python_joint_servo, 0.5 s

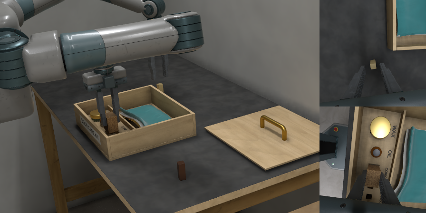R joints 92 13 -103 132 -97 79 27, 369 -2 70, 0 0 -100, 100 2 0, 33. L joints 101 37 -114 91 99 -73 -33, 659 244 89, 0 0 -100, -99 -11 0, 42. Torso joints 721. Base. Camera -83 -1499 741, 36 85 -38, 90 -42 -9
right.servo_j([1.614, 0.235, -1.795, 2.300, -1.685, 1.384, 0.480])
right.gripper.move(0.033)
left.servo_j([1.769, 0.649, -1.986, 1.595, 1.726, -1.272, -0.573])
left.gripper.move(0.042)
torso.move(0.721)
base.move(0.000, 0.000, 0.000)

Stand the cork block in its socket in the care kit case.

right.servo_j([1.600, 0.234, -1.807, 2.296, -1.705, 1.381, 0.481])
right.gripper.move(0.030)
